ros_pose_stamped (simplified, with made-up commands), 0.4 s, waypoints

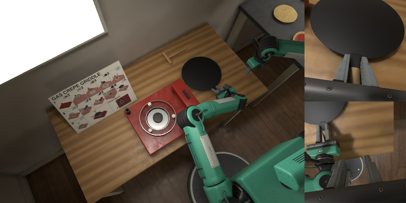R 527 -281 252, 0 0 -100, -1 -100 0, 36. L 589 -159 34, 78 0 -62, 0 -100 0, 22. Base. Camera 298 431 1280, 33 -16 -93, -53 -85 -4
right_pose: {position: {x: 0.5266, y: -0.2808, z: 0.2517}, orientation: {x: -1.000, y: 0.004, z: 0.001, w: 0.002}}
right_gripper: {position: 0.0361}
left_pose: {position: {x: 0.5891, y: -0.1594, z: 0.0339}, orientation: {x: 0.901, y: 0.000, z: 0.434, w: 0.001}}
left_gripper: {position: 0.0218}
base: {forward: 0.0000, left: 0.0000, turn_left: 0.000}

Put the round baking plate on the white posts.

right_pose: {position: {x: 0.5256, y: -0.2807, z: 0.2522}, orientation: {x: -1.000, y: 0.004, z: 0.000, w: 0.003}}
left_pose: {position: {x: 0.5934, y: -0.1447, z: 0.1813}, orientation: {x: 0.877, y: -0.009, z: 0.480, w: 0.006}}
left_gripper: {position: 0.0000}
base: {forward: -0.0001, left: -0.0001, turn_left: 0.000}
